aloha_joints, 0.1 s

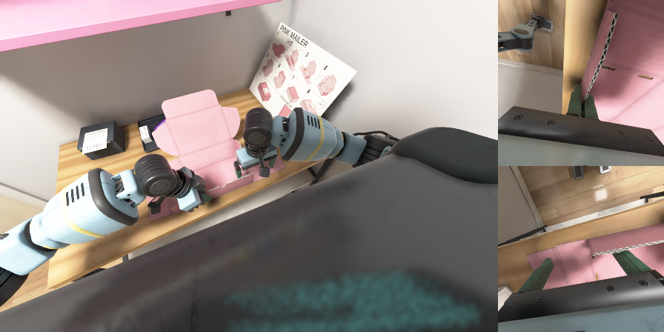R joints 66 35 -60 111 56 -102 60, 427 -167 838, 1 0 -100, -4 100 0, 110. L joints 78 28 -81 109 64 -72 -10, 401 15 831, 2 -35 -94, 100 4 0, 3. Torso joints 455. Base. Camera 148 -27 1356, 50 -21 -84, -38 -92 0
[1.353, 0.490, -1.409, 1.901, 1.112, -1.264, -0.182, 0.03, 1.148, 0.616, -1.048, 1.931, 0.977, -1.775, 1.042, 1.00, 0.455, 0.000, 0.000, 0.000]

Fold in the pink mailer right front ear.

[1.349, 0.488, -1.410, 1.890, 1.108, -1.259, -0.176, 0.03, 1.215, 0.626, -1.053, 1.935, 1.048, -1.798, 1.048, 0.63, 0.454, 0.000, 0.000, 0.000]
